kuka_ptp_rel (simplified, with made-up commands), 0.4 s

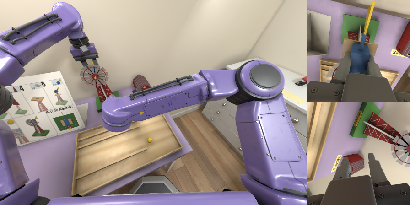R joints 119 5 84 111 38 87 121, 439 149 165, 72 30 -62, 24 74 63, 40. L joints 130 29 53 55 -12 -122 83, 605 288 230, 0 -1 -100, 39 -92 0, 33. Torso joints 581. Base. Camera 129 -2 515, 67 -2 -74, -3 -100 0

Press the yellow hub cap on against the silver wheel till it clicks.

R: PTP_REL {A1 -2.23, A2 5.49, A3 2.70, A4 3.01, A5 13.72, A6 4.74, A7 -8.62}
L: GRIP(23.0)
